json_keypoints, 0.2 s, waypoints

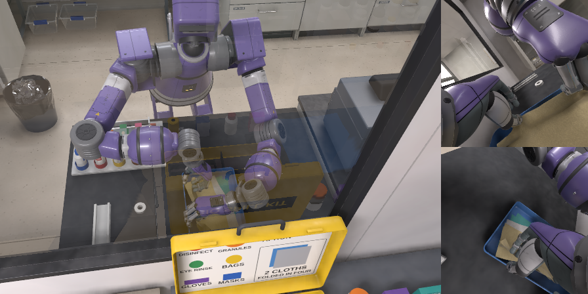R 400 -85 66, -6 -46 -89, 12 88 -46, 18, tips 15 30 124, 21 63 125, 4 63 125, -13 64 122. L 536 -104 64, -5 -46 -89, 11 88 -46, 18, tips 15 -30 124, 21 -63 125, 4 -64 125, -13 -63 122. Base. Camera 1152 -252 1169, -61 22 -76, 28 96 5
{"right": {"points": [407.6, -30.0, 172.1, 398.2, -102.0, 74.7, 402.6, -68.2, 56.9], "thumb": [15.2, 29.7, 124.1], "index": [21.1, 63.1, 125.4], "middle": [3.9, 63.1, 125.3], "ring": [-12.5, 64.0, 121.8]}, "left": {"points": [542.8, -48.9, 170.6, 538.5, -87.3, 55.4, 534.3, -120.9, 73.1], "thumb": [15.1, -30.0, 124.2], "index": [21.2, -62.9, 125.0], "middle": [4.0, -63.8, 124.9], "ring": [-13.0, -63.3, 121.9]}, "base": [0.0, 0.0, 0.000]}

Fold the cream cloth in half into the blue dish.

{"right": {"points": [407.4, -33.3, 182.8, 398.2, -101.7, 82.8, 402.6, -67.5, 66.2], "thumb": [15.1, 29.6, 124.2], "middle": [3.8, 63.5, 125.4], "ring": [-12.6, 64.1, 122.2]}, "left": {"points": [542.6, -52.2, 182.3, 538.6, -86.5, 65.8, 534.3, -120.7, 82.2], "thumb": [15.1, -30.2, 124.2], "index": [20.9, -63.6, 124.8], "middle": [4.2, -64.1, 124.9]}, "base": [-0.2, 0.1, 0.000]}
